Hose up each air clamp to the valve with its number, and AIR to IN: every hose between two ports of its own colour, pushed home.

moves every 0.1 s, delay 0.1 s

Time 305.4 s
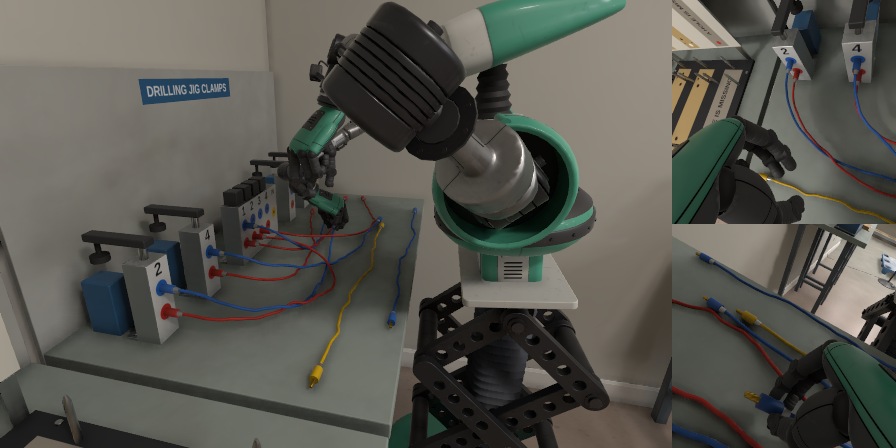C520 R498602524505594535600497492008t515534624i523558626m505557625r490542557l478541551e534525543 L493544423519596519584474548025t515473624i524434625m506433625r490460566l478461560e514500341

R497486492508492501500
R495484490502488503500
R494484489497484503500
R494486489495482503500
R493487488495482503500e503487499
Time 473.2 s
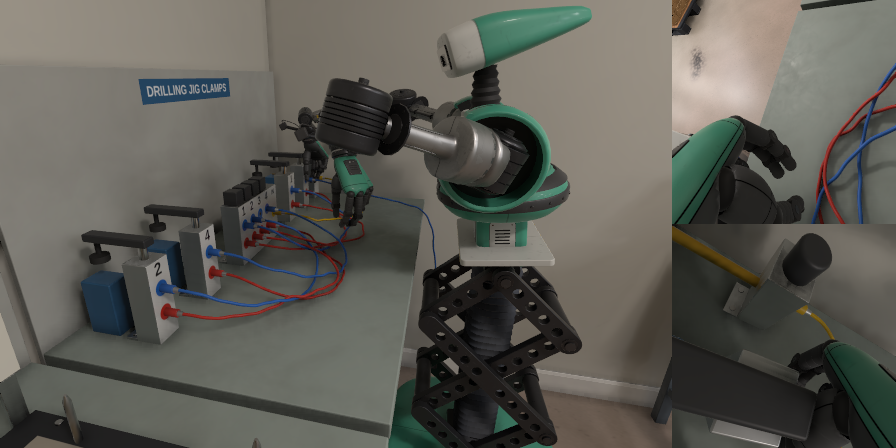C520 R475586601488593465543536583027t515526625i523567625m507569625r490541566l478539559e555522591 L503574463481596519449474582025t515473624i524433625m506433625r490460566l479461559e507513395

R505487499
R514479496m500499500
R531477491
R546480488
R554486486
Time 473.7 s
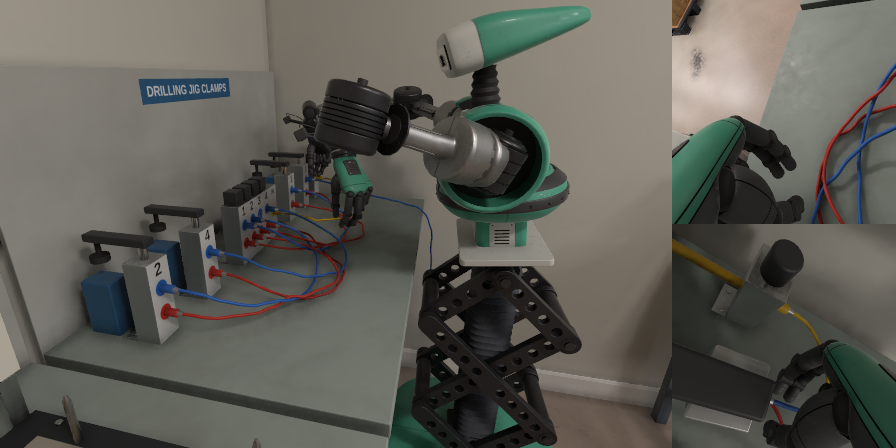C520 R481579599488593466543536583025t515526625i523567625m506567625r490540566l478539560e562519595 L503574463481596519449474582025t515473624i524433625m506433625r490460566l479461559e507513395

R545492488
R524497493
hold
hold
hold
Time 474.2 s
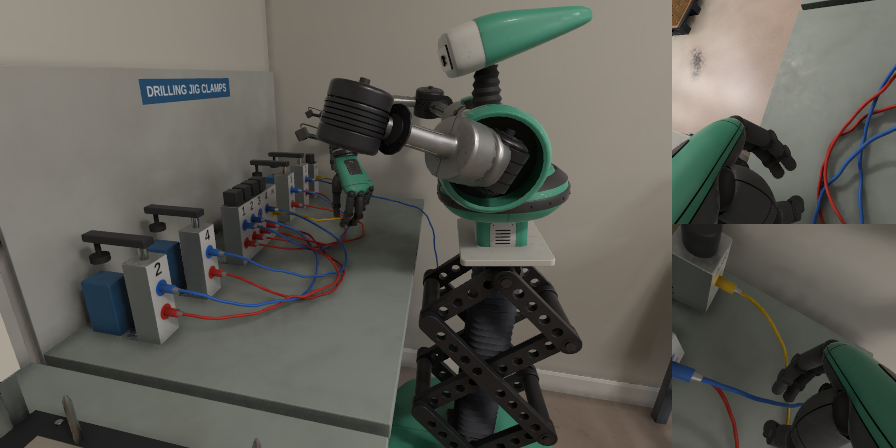C520 R499575595487593466543536583025t515526625i523567625m507567625r490540566l478539560e578520602 L503574463481596519449474582025t515473624i524433625m506433625r490460566l479461559e507513395

hold
hold
R501499500
hold
hold
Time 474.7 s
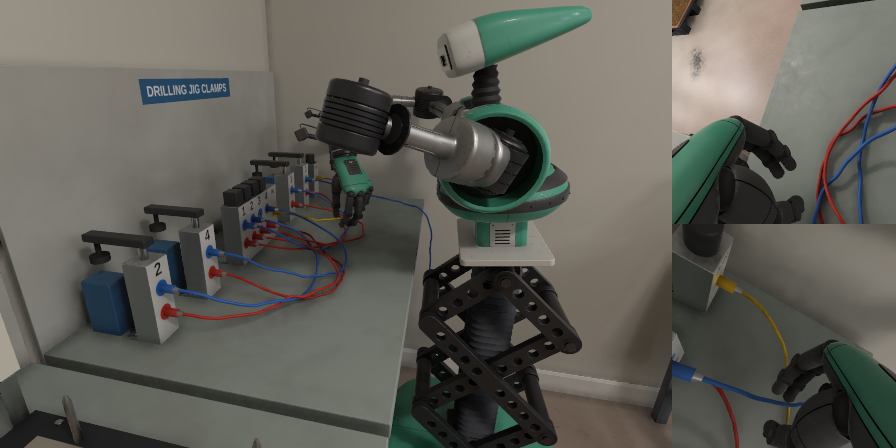C520 R498575595488593465543536583025t515526625i523567625m507567625r490540566l478539560e578520602 L503574463481596519449474582025t515473624i524433625m506433625r490460566l479461559e507513395

R500500500
hold
hold
hold
hold
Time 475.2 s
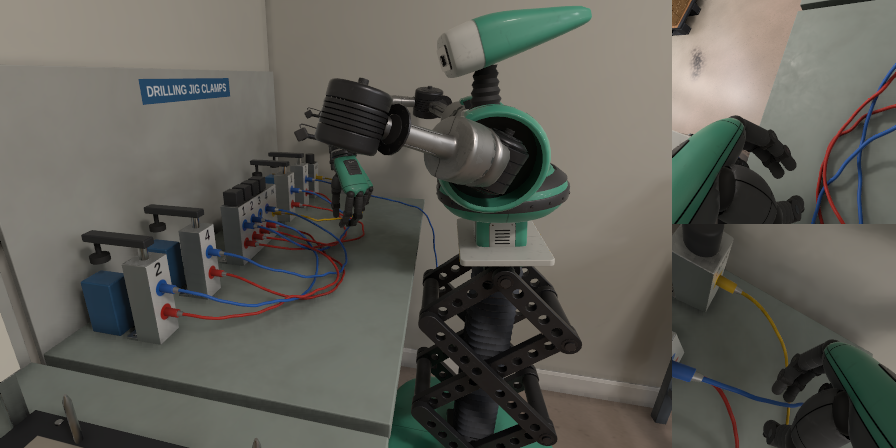C520 R498575595488593465543536583025t515526625i523567625m507567625r490540566l478539560e578520602 L503574463481596519449474582025t515473624i524433625m506433625r490460566l479461559e507513395

hold
hold
hold
hold
hold
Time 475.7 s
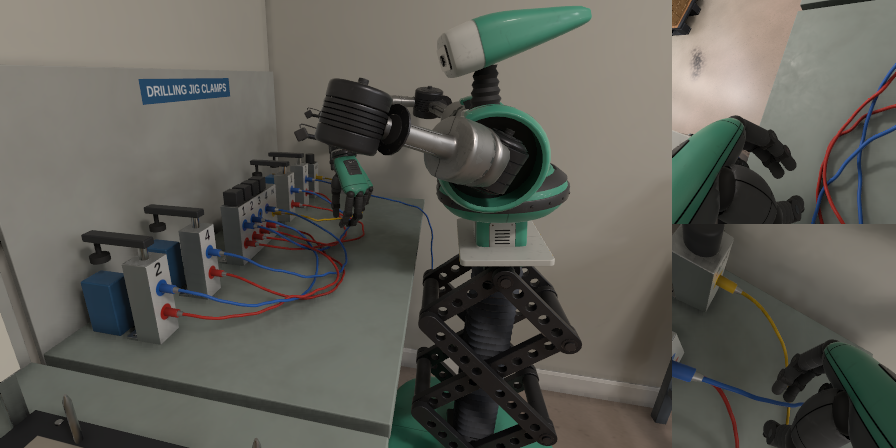C520 R498575595488593465543536583025t515526625i523567625m507567625r490540566l478539560e578520602 L503574463481596519449474582025t515473624i524433625m506433625r490460566l479461559e507513395

hold
hold
hold
hold
hold
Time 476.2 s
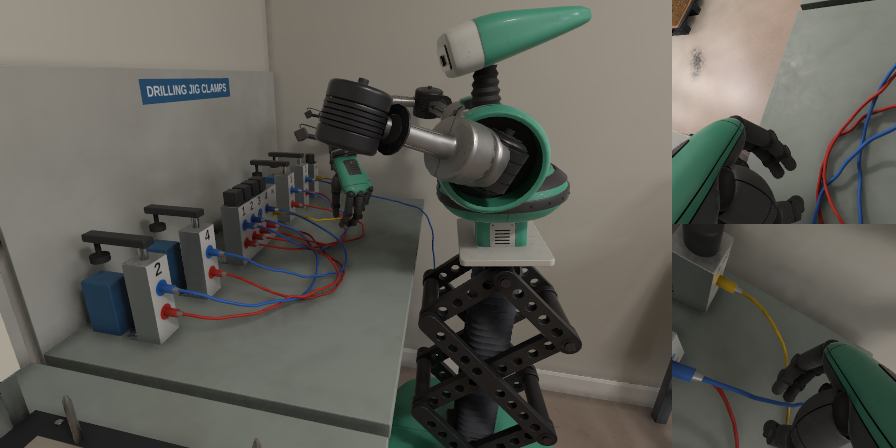C520 R498575595488593465543536583025t515526625i523567625m507567625r490540566l478539560e578520602 L503574463481596519449474582025t515473624i524433625m506433625r490460566l479461559e507513395

hold
hold
hold
hold
hold
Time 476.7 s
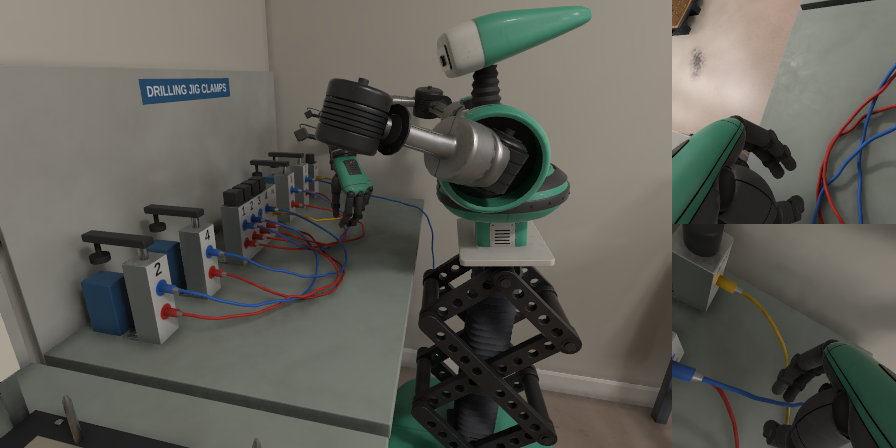C520 R498575595488593465543536583025t515526625i523567625m507567625r490540566l478539560e578520602 L503574463481596519449474582025t515473624i524433625m506433625r490460566l479461559e507513395

hold
B500500498
B498502492
B495505482
B492508471
B490511460
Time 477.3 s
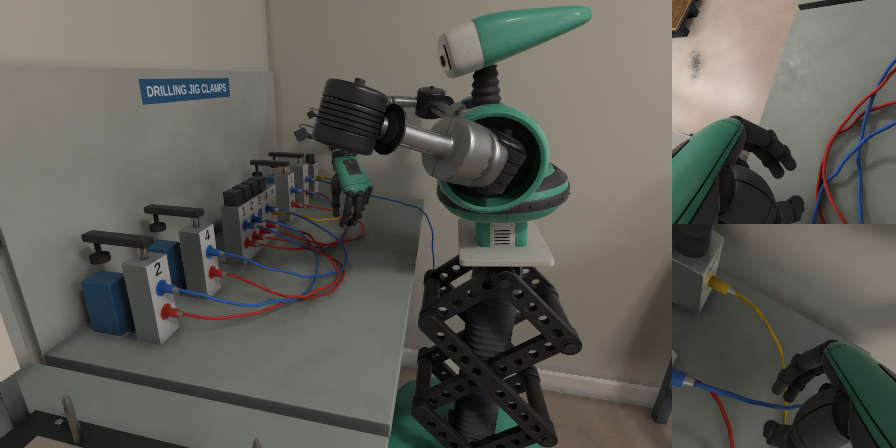C520 R502575597487593466545536582025t515526625i523567625m507567625r490540566l478539560e581520601 L503575465481596519451474583025t515473624i524433625m506433625r490460566l479461559e506513397

B487513451
B485515442
B483517435
B482520428
B481521423
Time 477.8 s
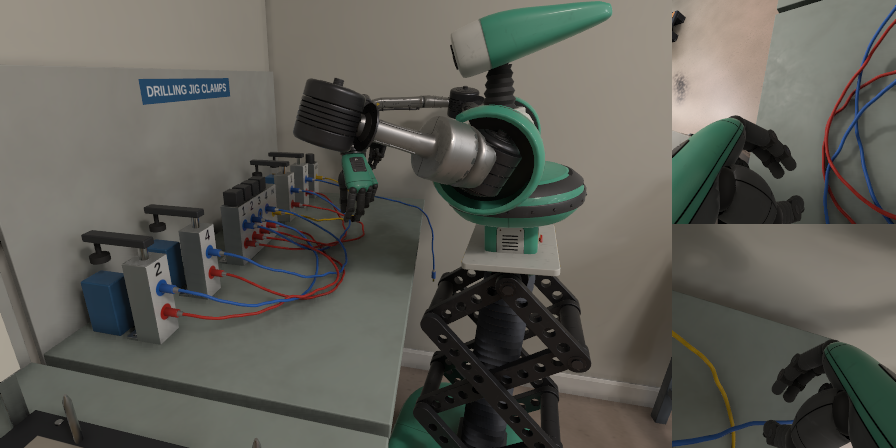C520 R531575603481593469560536572025t515526625i523567625m507567625r490540566l478539560e610520593 L507574473485596522467474591025t515473624i524433625m506433625r490460566l479461559e497513406

B480522420
B479522418
B479523418
B480522419
B481521422
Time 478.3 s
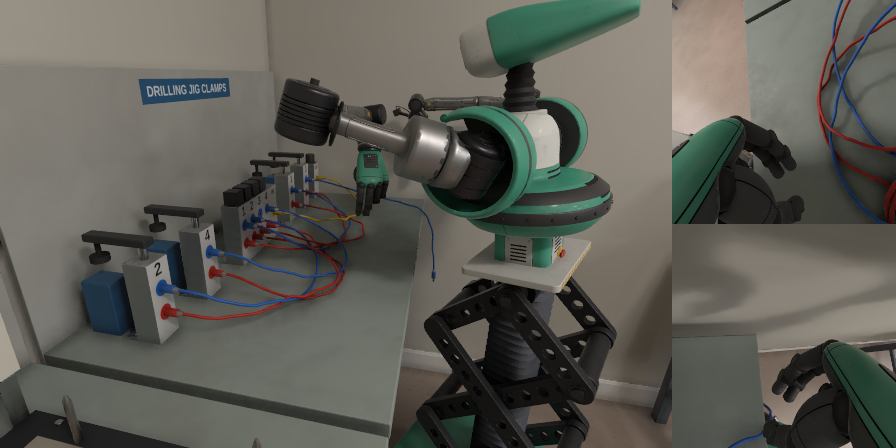C520 R576575602473593475578536551025t515526625i523567625m507567625r490540566l478539560e649520569 L517574484492596526495474596025t515473624i524433625m506433625r490460566l479461559e488513423

B482520426
B483519432
B484517439
B486514447
B488511456
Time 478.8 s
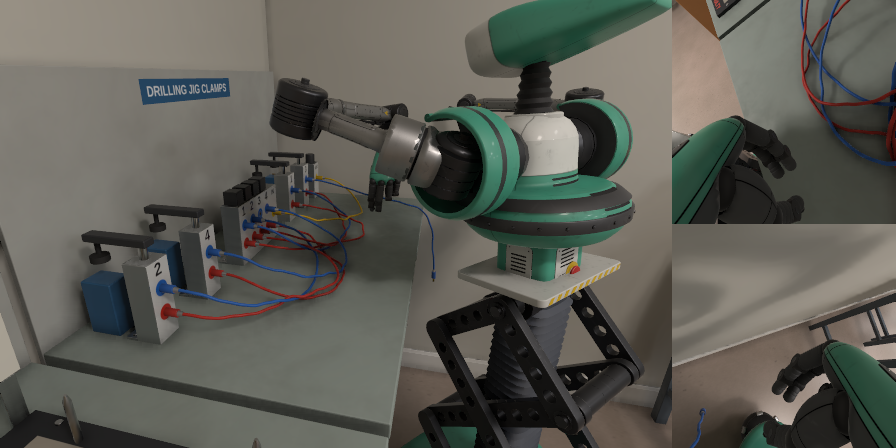C520 R615575590467593483588536530025t515526625i523567625m507567625r490540566l478539560e677520539 L527574491499596527520474594025t515473624i524433625m506433625r490460566l479461559e483513440

B491508466
B494506477
B497503488
hold
hold
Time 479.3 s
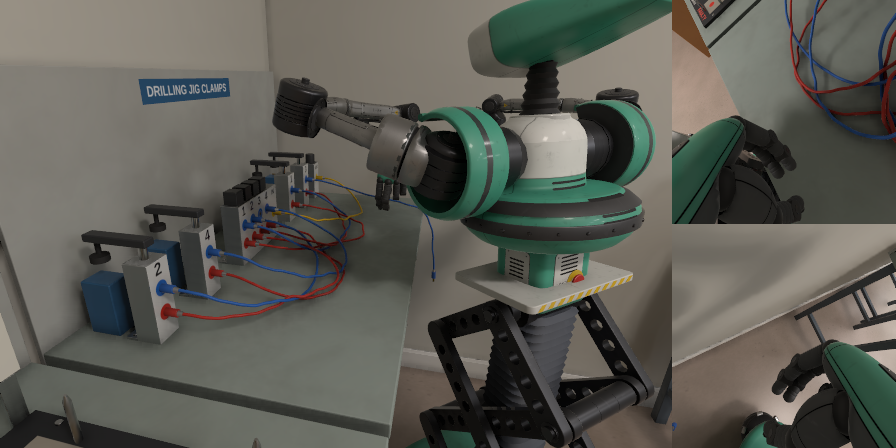C520 R631575582466593487591536520025t515526625i523567625m507567625r490540566l478539560e687520525 L532574493502596527530474592025t515473624i524433625m506433625r490460566l479461559e483513447

hold
hold
hold
R494507501503493503500 L496499492499493500500
R488514502507487506500 L493499486497485499500
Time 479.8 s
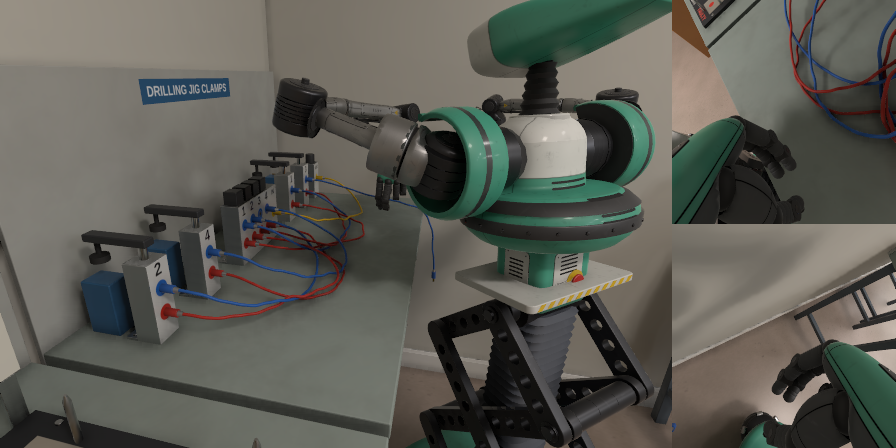C520 R631575582466593487591536520025t515526625i523567625m507567625r490540566l478539560e687520525 L532574494502596527530474592025t515473624i524433625m506433625r490460566l479461559e483513447

R486518503508484507500 L492499482496482499500
R486517503508484507500 L491499482496482499500
R486517503508484507500 L491498482496482499500
R486517503509484508500 L491498483496481498500
R486518503509484508500 L491499483497481499500
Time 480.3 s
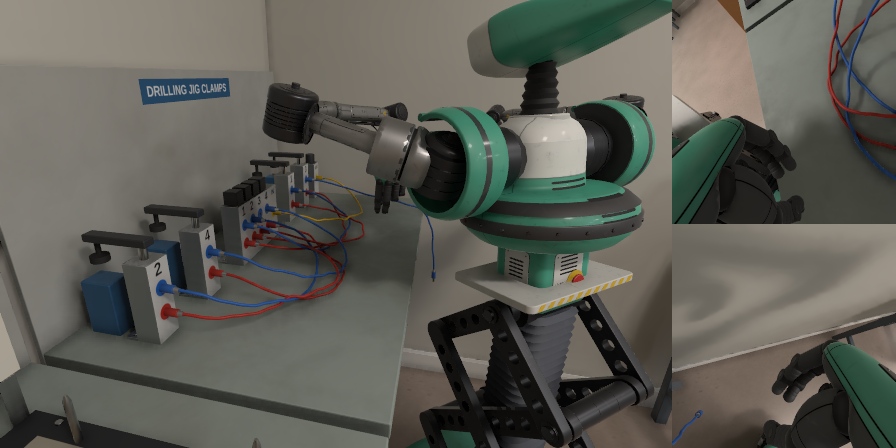C520 R624583583458590488577542548025t515526625i523567625m507567625r490540566l478539560e691524523 L528574485497598521501479598025t515473624i524433625m506433625r490460566l479461559e479515439

R486517503509484507500 L491499483497482499500
R486517503508484507500 L492499482496482499500
R487518503508485507500 L491499482496482499500
R487518504508485508500 L491499483496482499500
R486518504509484508500 L491498483496482499500
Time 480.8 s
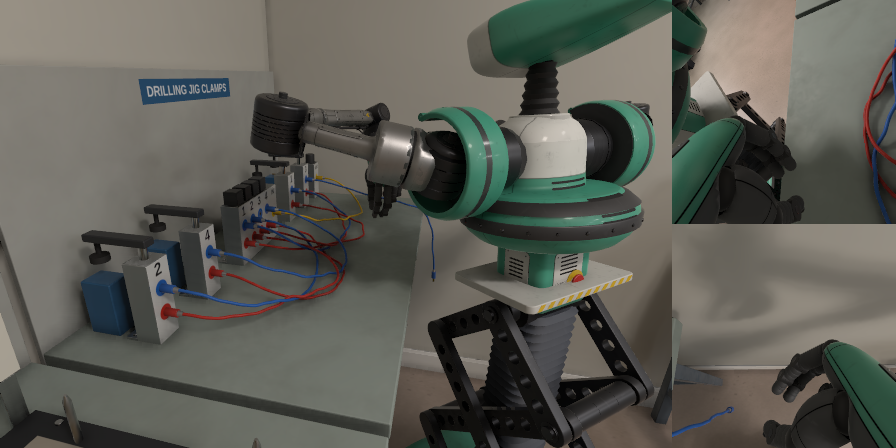C520 R616592584450585487554542573025t515526625i523567625m507567625r490540566l478539560e694529520 L524573475493599513468485594025t515473624i524433625m506433625r490460566l479461559e475519427

R486517504509484507500 L491498482496482499500e497507473
R486517504508484507500 L491499482496482499500e497508470
R486518504508484507500 L491499483496482498500e499510472
R487519504508485508500 L491499483496482498500
R487518504508485508500e496504504 L491499483496482499500
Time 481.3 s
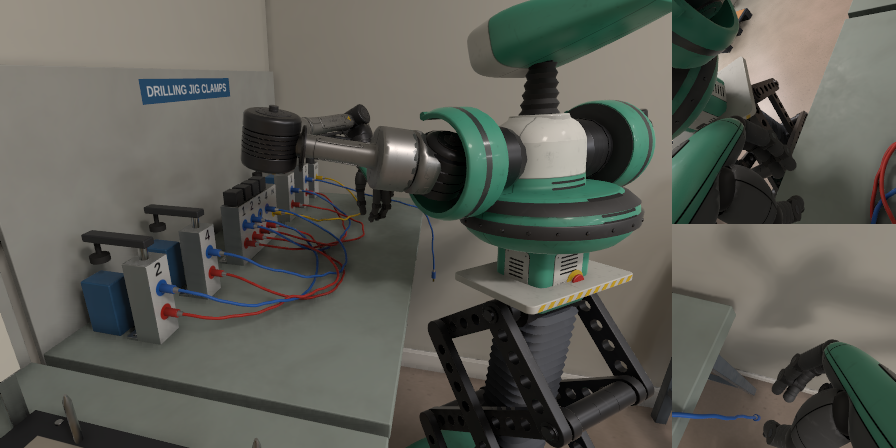C520 R607601586443580483523536590025t515526625i523567625m507567625r490540566l478539560e695533520 L519573466493600504439492579025t515473624i524433625m506433625r490460566l479461559e474524412

R486517504509484507500 L491499482496482499500
R485517504509484507500 L490499483496482499500
R486519503508484507500 L490499483496482499500
R486518504508484508500 L491499483496482499500
R487517504508485507500 L491499482496482499500
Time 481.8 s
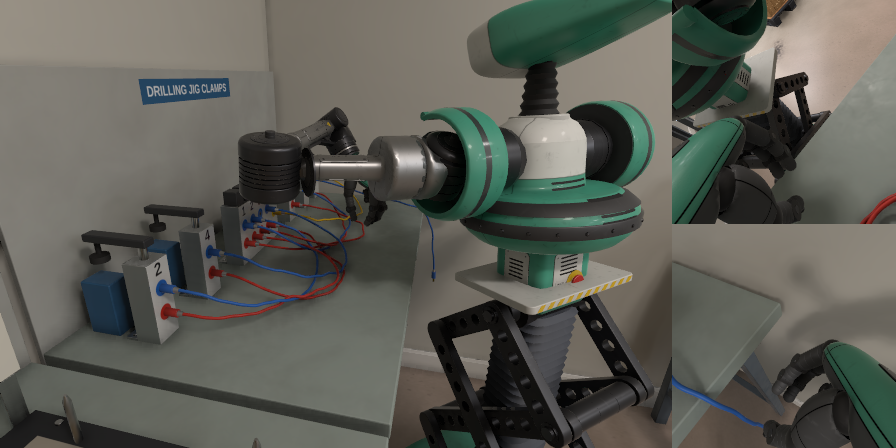C520 R599611587438575476491523597025t515526625i523567625m507567625r490540566l478539560e691536523 L514572456496600496416499555025t515473624i524433625m506433625r490460566l479461559e476532396

R492510503505491504500 L490499482496482499500
R497504501502497502500 L491499483497483499500
L495499489498489500500
hold
hold
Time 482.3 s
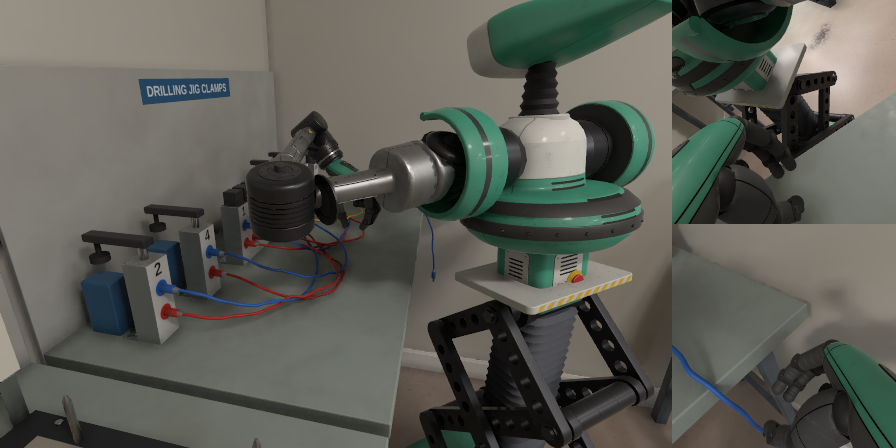C520 R596615588436572473477515596025t515526625i523567625m507567625r490540566l478539560e688542525 L510572447500599490404503528025t515473624i524433625m506433625r490460566l479461559e482540382

hold
hold
R492507496
R483515493
R479518492
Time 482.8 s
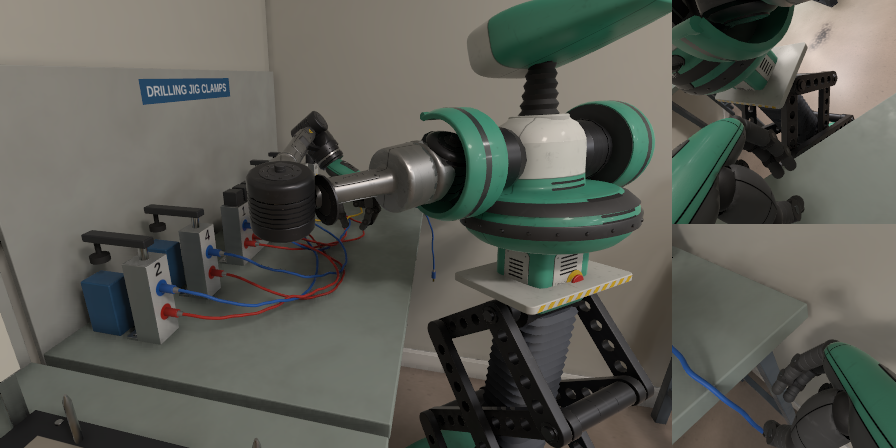C520 R595616588436572473477515596025t515526625i523567625m507567625r490540566l478539560e688542526 L510572447500599489404503528025t515473624i524433625m506433625r490460566l479461559e482540383

R481516493 L499500501
R486513495
R490510496
R493508497
R493506497
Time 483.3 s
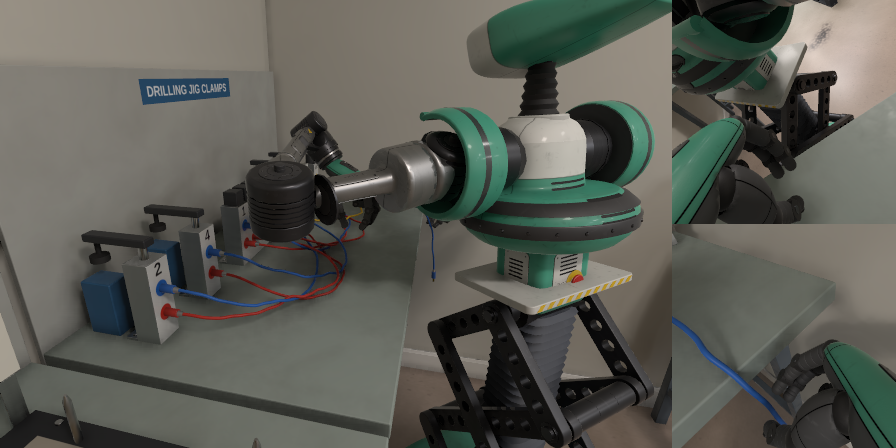C520 R586624584436572473477516596025t515526625i523567625m507567625r490540566l478539560e680543530 L510572448500599489404503528025t515473624i524433625m506433625r490460566l479461559e482540383

R496504498
hold
hold
hold
R501498500t500506500i500495500m500495500
R502497500
